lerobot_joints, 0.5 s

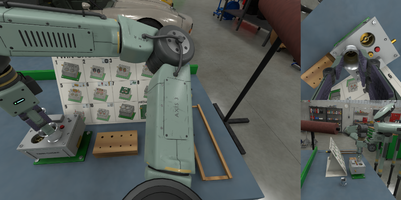R joints -2 116 -65 113 124 -101 146, 370 347 1033, 0 0 -100, 38 92 0, 31. Torso joints 602. Base. Head 13 45. Camera 234 16 1335, 69 16 -70, 22 -98 0
{"j1.pos": -1.7, "j2.pos": 116.0, "j3.pos": -64.6, "j4.pos": 113.0, "j5.pos": 124.1, "j6.pos": -100.6, "j7.pos": 146.3, "grip.pos": 25, "t1.pos": 602.3, "forward.pos": 0.0, "left.pos": 0.0, "turn_left.pos": 0.0, "pan.pos": 12.6, "tilt.pos": 44.8}

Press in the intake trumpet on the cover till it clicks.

{"j1.pos": -1.8, "j2.pos": 116.2, "j3.pos": -64.2, "j4.pos": 112.6, "j5.pos": 124.7, "j6.pos": -101.1, "j7.pos": 146.2, "grip.pos": 25, "t1.pos": 601.6, "forward.pos": -0.2, "left.pos": 0.1, "turn_left.pos": 0.0, "pan.pos": 12.6, "tilt.pos": 44.8}
